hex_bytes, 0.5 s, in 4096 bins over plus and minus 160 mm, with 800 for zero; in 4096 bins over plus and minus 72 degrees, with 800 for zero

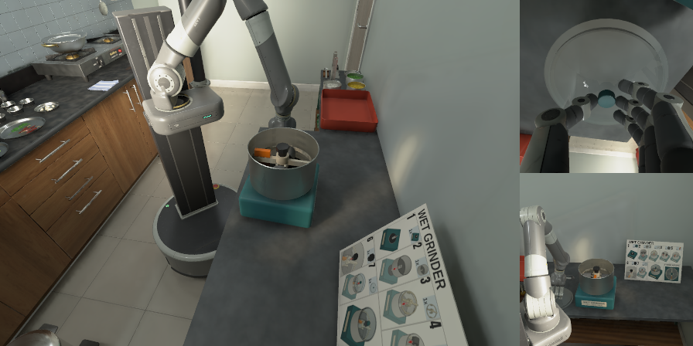R 73 678 947, -1 97 23, -100 -1 -1, 29, tips 0 -27 176, 30 28 178, 0 25 178, -30 25 178. Base. Camera 727, -2 66 75, 100 3 0

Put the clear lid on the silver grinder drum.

800800800800800800EF38008EC7A88007BF7E78007897DF80077E7D8800800800
